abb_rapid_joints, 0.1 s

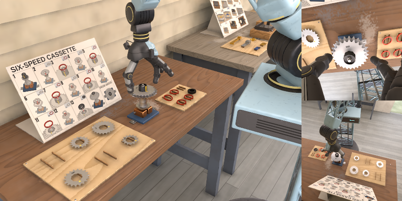R joints -41 34 -45 122 39 43 79, 580 45 143, -6 3 -100, -35 -94 -1, 104, tips 0 -65 176, 30 124 157, 0 62 178, -30 124 157. Torso joints 549. Camera 19 995 693, 42 -76 -50, -87 -49 0
MoveAbsJ [-40.8,34.3,-44.9,122.2,38.8,42.6,79.4], vmax, fine, tool0;
g_MoveTo 104.2;
Set_thumb [0.0,-65.1,176.0];
Set_index [30.3,124.4,156.7];
Set_middle [0.0,62.5,178.0];
Set_ring [-30.3,124.3,157.1];
Set_torso [549.4];

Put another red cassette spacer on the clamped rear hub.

MoveAbsJ [-41.5,33.4,-45.8,121.9,37.6,43.7,80.4], vmax, fine, tool0;
g_MoveTo 104.8;
Set_thumb [0.0,-64.9,176.1];
Set_index [30.3,125.2,156.6];
Set_middle [0.0,63.0,178.4];
Set_ring [-30.3,125.2,156.6];
